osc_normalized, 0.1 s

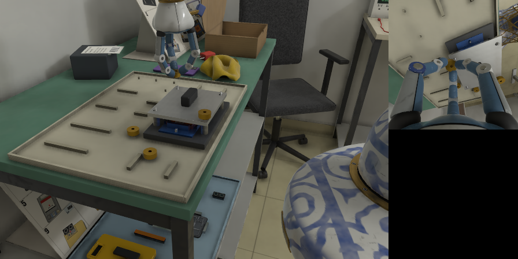R 428 -334 962, -4 -1 -100, -40 92 1, 17, tips 0 -21 146, 11 6 143, -15 8 145. Base. Camera 326 355 1208, 8 -86 -51, -100 -9 -1

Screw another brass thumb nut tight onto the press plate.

[0.093, -0.074, -0.076, -0.013, 0.104, -0.002, 0.97, 0.000, 0.000, 0.000, 0.000, 0.000, 0.000, 0.000, 0.000, 0.000, 0.000, 0.000, 0.000]
